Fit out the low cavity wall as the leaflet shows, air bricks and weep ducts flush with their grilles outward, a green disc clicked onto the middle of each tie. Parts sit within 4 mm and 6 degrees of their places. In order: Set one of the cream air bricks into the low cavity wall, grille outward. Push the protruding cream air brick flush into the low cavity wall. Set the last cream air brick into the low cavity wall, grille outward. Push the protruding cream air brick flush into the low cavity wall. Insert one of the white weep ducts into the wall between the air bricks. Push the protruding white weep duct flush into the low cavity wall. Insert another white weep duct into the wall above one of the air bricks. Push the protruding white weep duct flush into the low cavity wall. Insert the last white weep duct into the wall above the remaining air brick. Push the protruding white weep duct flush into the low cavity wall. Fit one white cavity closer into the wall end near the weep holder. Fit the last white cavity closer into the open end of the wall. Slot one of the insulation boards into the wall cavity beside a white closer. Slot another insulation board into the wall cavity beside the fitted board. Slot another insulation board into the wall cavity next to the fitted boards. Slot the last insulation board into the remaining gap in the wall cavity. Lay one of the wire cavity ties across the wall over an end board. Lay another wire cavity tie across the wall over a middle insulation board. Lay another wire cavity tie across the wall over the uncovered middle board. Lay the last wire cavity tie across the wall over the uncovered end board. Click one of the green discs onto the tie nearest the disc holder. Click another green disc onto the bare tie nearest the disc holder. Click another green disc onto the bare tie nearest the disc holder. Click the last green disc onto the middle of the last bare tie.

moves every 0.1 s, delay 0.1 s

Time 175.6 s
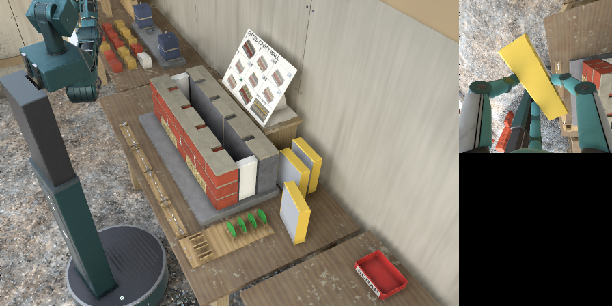C542 R328731721489599494595509471060t500462652i533519654m466519653e358712664

B470503412
B468504410
B468504409
B468504407
B467504409
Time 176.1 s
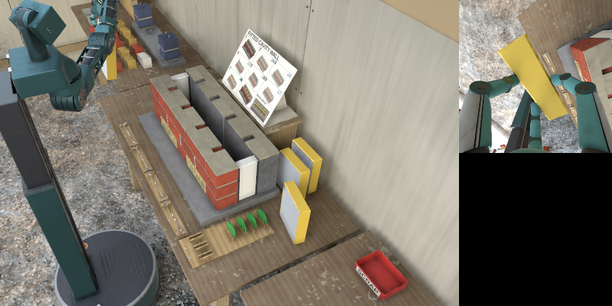C542 R361731713488599497583509444060t500462652i533519654m466519653e373712651

B466504409
R500500500 B467504411
B468504414
B469504416
B470504420
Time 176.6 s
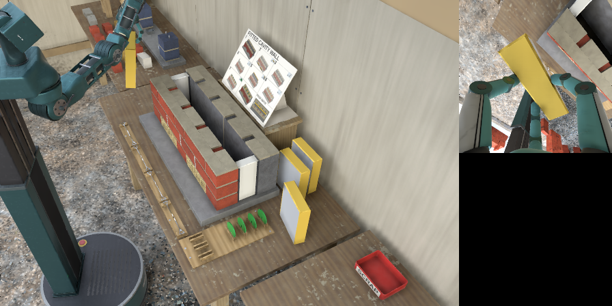C542 R392731695487599501561509421060t500462652i533519654m466519653e384712632

B471504425
B472503431
B475503436
R498500501 B477503440
B479503445
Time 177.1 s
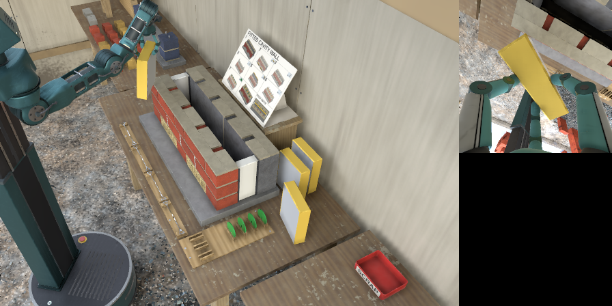C542 R414731670488599505535509407060t500462652i533519654m466519653e389712610

B481502453
B484502460
R500499501 B487502466
B490502472
B493502480
